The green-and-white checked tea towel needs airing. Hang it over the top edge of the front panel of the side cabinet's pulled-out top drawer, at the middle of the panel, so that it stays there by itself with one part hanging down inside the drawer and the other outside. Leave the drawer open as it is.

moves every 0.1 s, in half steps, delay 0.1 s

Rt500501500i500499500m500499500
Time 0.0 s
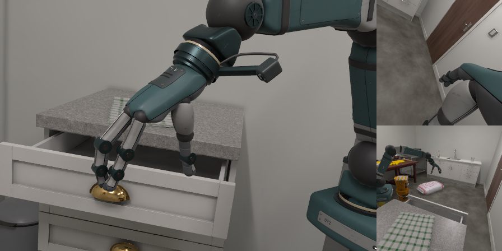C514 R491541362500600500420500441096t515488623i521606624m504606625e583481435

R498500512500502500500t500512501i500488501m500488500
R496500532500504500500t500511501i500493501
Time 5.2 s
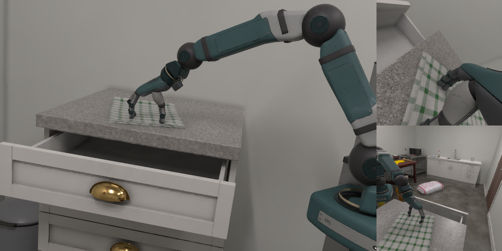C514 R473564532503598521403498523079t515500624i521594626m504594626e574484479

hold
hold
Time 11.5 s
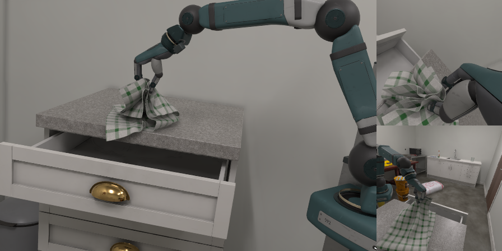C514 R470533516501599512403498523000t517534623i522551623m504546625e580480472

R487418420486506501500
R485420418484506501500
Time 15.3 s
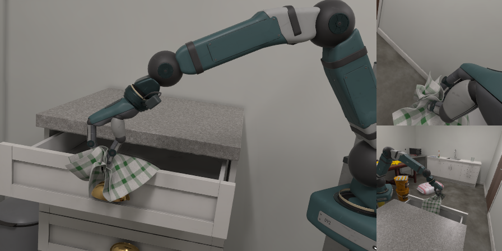C514 R458575444500600493400500503000t518534623i522551624m504545625e567486455

R502568500
R502556509500502500500
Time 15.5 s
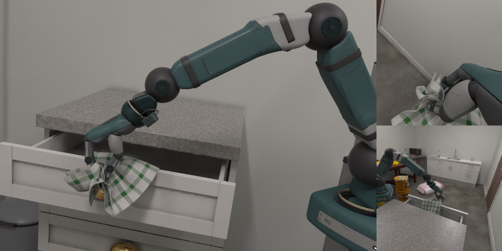C514 R459583444500600493400500503000t518534623i522551624m504545625e564487455

R502542513
R502532511500502500500
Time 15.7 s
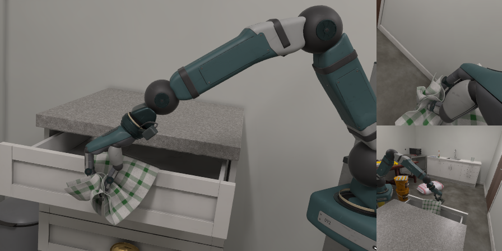C514 R459587445500600493400500504000t518534623i522551624m504545625e563489455

R501516506
hold
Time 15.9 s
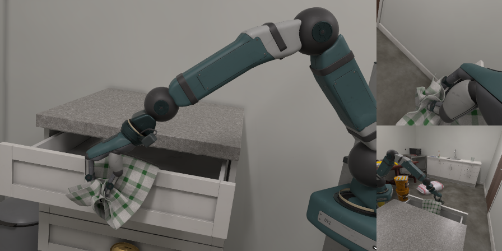C514 R459589446500600493400500504000t518534623i522551624m504545625e562489456

R500500500
hold
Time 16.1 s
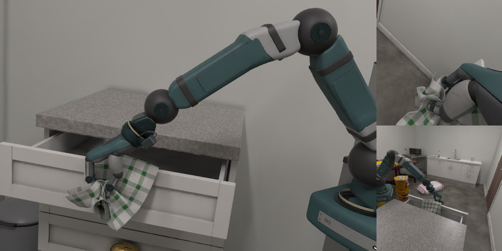C514 R459589446500600493400500504000t518534623i522551624m504545625e562489456

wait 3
Rt501530487i498483491m501491493
Rt499515495i498498498m500505499
Rt498489502i500520502m500523502
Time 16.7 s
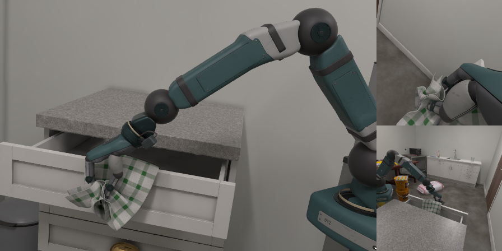C514 R459589446500600493400500504000t518536623i520553624m505547625e562489456

Rt497472502i501526502m500534501
Rt498468502i501531501m500530501
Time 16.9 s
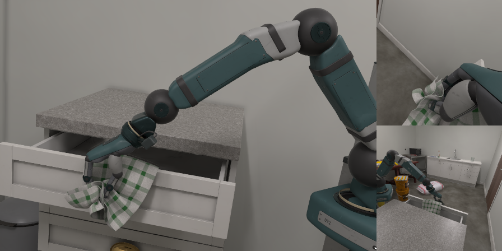C514 R459589446500600493400500504026t516526624i521568626m504566626e562489456

Rt499481500i501518500m500517499
Rm500509499
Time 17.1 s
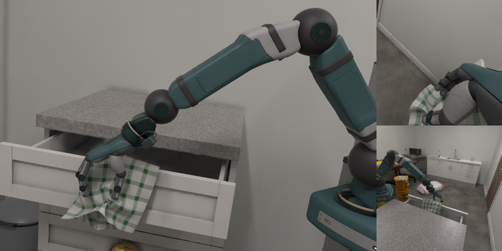C514 R459589446500600493400500504059t515508625i521585626m504581626e562489456

Ri500501500
Rt500501500
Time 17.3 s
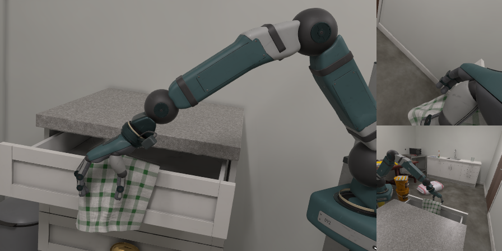C514 R459589446500600493400500504063t515507624i521586626m504585625e562489456

Rt500501500
R499498496
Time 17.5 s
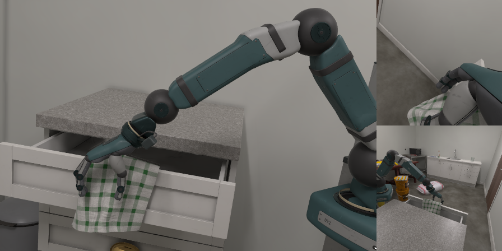C514 R459589446500600493400500504063t515508624i521586626m504586625e562489456

R497494481500498500500
R494484464500494500500
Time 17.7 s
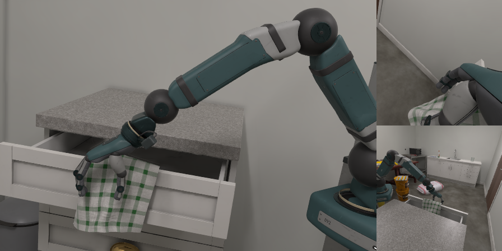C514 R458589444500600493400500504062t515508624i521586626m504586625e562489455

R493472452500490500500
R492458446502488500500
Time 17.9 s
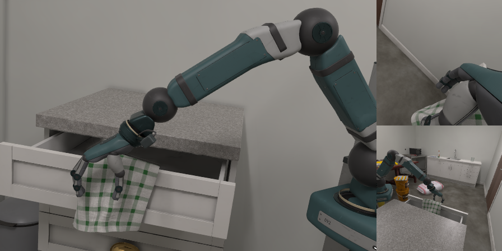C514 R458586440500600493400500500062t515508624i521586626m504586625e562489454

R493444442502488500500
R492436444502488500500
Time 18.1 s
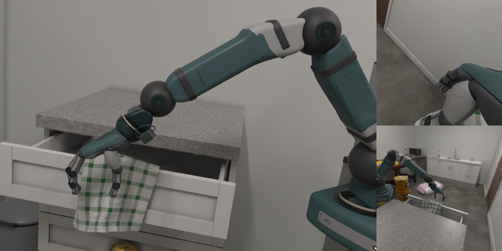C514 R457581434500600494400500496062t515508624i521586626m504586625e563488452

R493434450502488500500
R494438458502490500500
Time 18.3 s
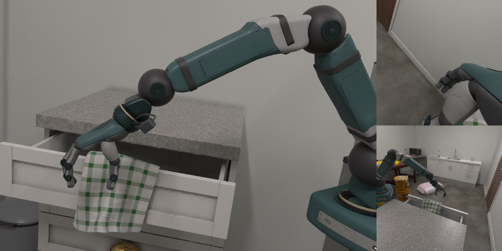C514 R456574429501600495400500492062t515508624i521586626m504586625e565488451

R496444467502492500500
R497452473502492500500
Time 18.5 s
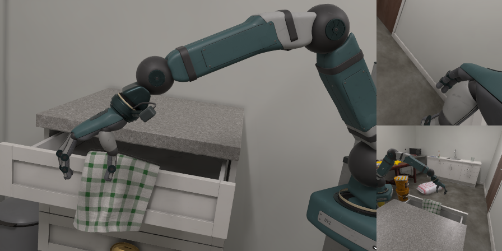C514 R456567425501600495401500488062t515508624i521586626m504586625e566487450

R496460479502494500500
R497470483
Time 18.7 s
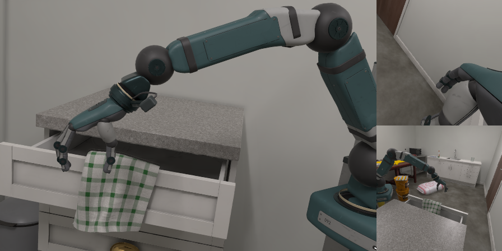C514 R455564423501600496401500486062t515508624i521586626m504586625e566487449

R500484492500498500500
hold
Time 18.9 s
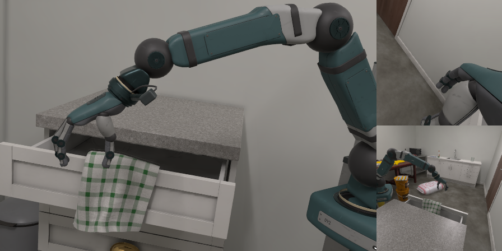C514 R455562422501600496401500486062t515508624i521586626m504586625e567486449

hold
hold
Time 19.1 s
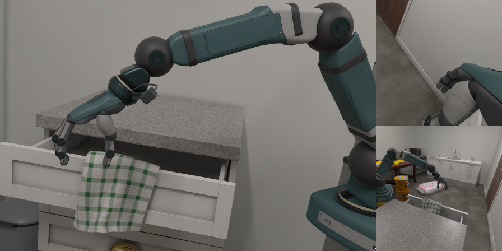C514 R455562422501600496401500485062t515508624i521586626m504586625e567486449

hold
hold
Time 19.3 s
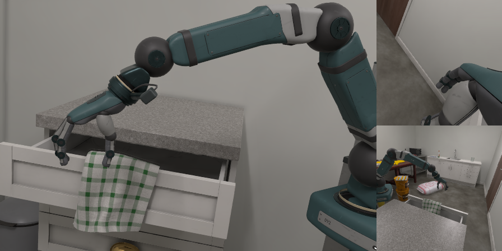C514 R455562422501600496401500485062t515508624i521586626m504586625e567486449

hold
hold
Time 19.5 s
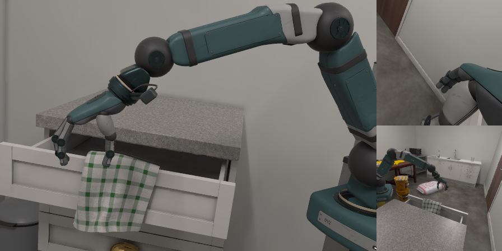C514 R455562422501600496401500485062t515508624i521586626m504586625e567486449

hold
hold
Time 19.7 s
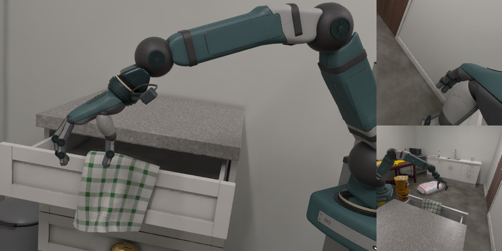C514 R455562422501600496401500485062t515508624i521586626m504586625e567486449

done
